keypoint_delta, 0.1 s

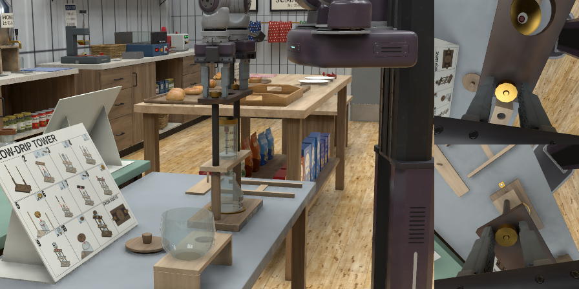R 53 179 1895, 0 100 0, 79 1 -61, 37. L -5 179 1705, 0 100 0, 98 0 -18, 37. Base. Camera 527, 0 18 98, 100 1 0

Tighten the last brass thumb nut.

R501500501505500476494499522 L500500499484500518515500484 B500500500
